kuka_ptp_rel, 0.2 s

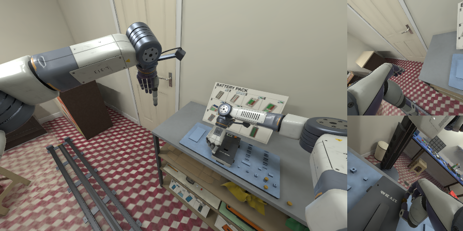R joints 86 58 -101 82 125 -88 -112, 477 -329 39, 0 0 -100, -65 76 0, 2, tips 17 33 107, 18 57 108, 7 45 63, -10 43 56, -22 41 51. L joints 112 11 -84 82 -105 91 -110, 590 -39 341, 0 0 -100, -100 0 0, 96, tips 15 12 123, 21 -106 124, 4 -106 125, -13 -107 122, -28 -104 102. Torso joints 683. Base. Camera 136 -19 561, 79 -18 -58, -23 -97 0

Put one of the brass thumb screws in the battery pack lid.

R: PTP_REL {A1 0.93, A2 5.56, A3 -1.17, A4 5.04, A5 1.82, A6 11.15, A7 14.38}
R: GRIP(0.0)
L: PTP_REL {A1 0.12, A2 0.09, A3 0.11, A4 -0.11, A5 0.13, A6 0.06, A7 -0.19}
SET_torso({t1 -1.9})
